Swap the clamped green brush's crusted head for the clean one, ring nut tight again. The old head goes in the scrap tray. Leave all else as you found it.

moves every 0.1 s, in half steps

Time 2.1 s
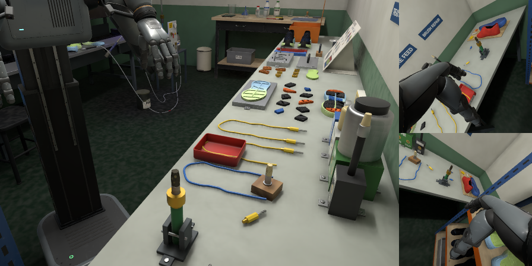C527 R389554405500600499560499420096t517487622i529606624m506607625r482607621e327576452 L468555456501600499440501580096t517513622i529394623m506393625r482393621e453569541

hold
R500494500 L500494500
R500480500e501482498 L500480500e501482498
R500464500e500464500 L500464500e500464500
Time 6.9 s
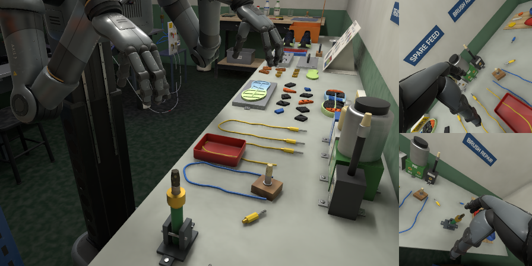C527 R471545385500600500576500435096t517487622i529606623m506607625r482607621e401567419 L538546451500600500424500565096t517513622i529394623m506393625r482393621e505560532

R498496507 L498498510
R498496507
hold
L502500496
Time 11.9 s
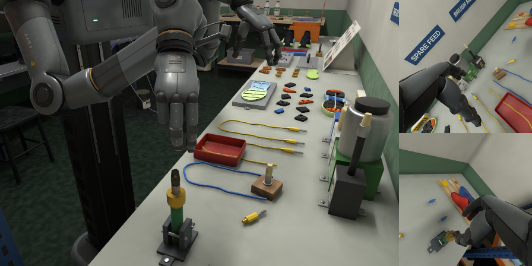C527 R494558361500600500500500400045t517516624i526577625m506577624r487540567e421558407 L538546452501600499424501565096t517513622i529394623m506393625r487459567e505560532

R499498501t499500500m500501500
Rt500496501r500500501
R496510499500502500500t500500501m500501500
R490528496501508501500t500501500m500499500
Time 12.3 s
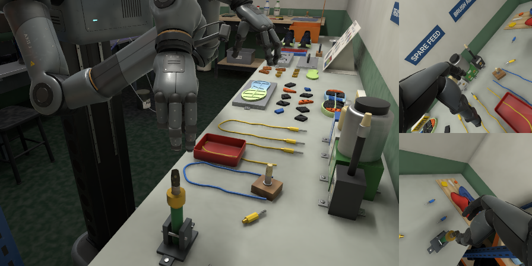C527 R494558361500600500500500400046t517516624i526577625m506578624r487540566e420558408 L538545453501600499424501565096t517513622i529394623m506393625r487459567e505560532

R484548494500514500500
R480562493500518500500
R483568495500522500500
R491566498500522500500
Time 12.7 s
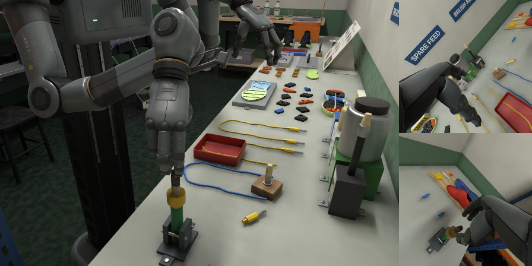C527 R490571359500600500486500401044t517517624i526577625m506577624r487540567e416562412 L538545452501600499424501565096t517513622i529394623m506393625r487459567e505560532

R497564500500522500500
R500562500500524500500
R499558501500522500500
R499548501500518500500
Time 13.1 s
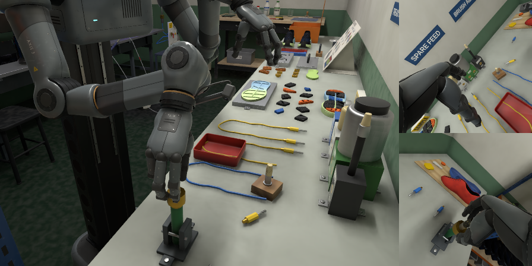C527 R490585359500600500470500405044t517517624i526577625m506577624r487540567e417563416 L538545452501600499424501565096t517513622i529394623m506393625r487459567e505560532

R499532501499512499500
R500512500e498500496
hold
hold
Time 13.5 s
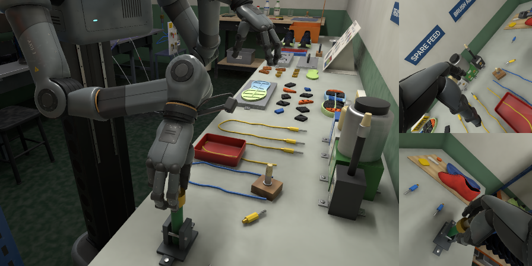C527 R490589359500600500464500407044t517517624i526577625m506577624r487540567e417563416 L538545453501600499424501565096t517513622i529394623m506393625r487459567e505560532

hold
R500498500t500505500i499494500m500495500
Rt500511500i499488500m500489500
R500498500t500512500i499488500m500488500
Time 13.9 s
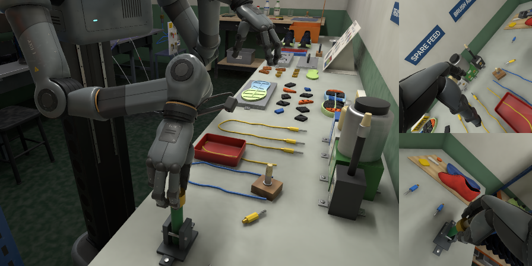C527 R490588359500600500465500406031t517523624i526570625m506570625r487540567e417563416 L538545453501600499424501565096t517513622i529394623m506393625r487459567e505560532

R500498500501498501500t500511500i499494500m500490500
R500500500501492501500t501505499i500496499m500498499
R501500501500486500500t502519494i499490497m500492496r500500498
R501500501500476500500t503532487i499483494m500486493r500500497e472504489
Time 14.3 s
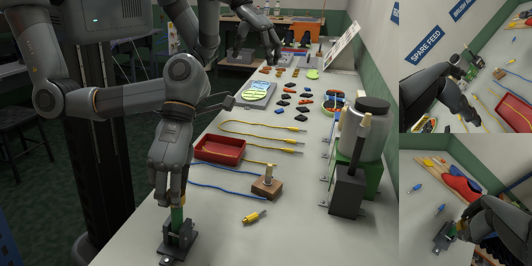C527 R490588359500600500472500404028t517524624i526569625m506569625r487540566e416563416 L538545452501600499424501565096t517513622i529394623m506393625r487459567e505560532

R500500500500462500500t503535486i498481494m500484493
R500500500500444500500t503533488m500483493r500500497e439504478
R497500500501426499500t502525492i499485496m500487495r500500497
R497500500503408500500t503529490i499484495m500485494r500500497
